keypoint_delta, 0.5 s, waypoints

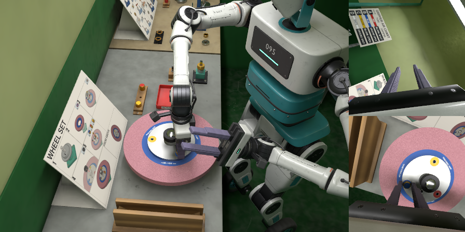R 25 976 785, 0 100 0, -12 0 99, 33. L 47 740 638, -88 -43 -20, 38 -89 24, 45. Base. Camera 1102, 0 71 70, 100 -1 0

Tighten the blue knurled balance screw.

R499500501544500534456500465 L500499500500502500500502500 B500500500
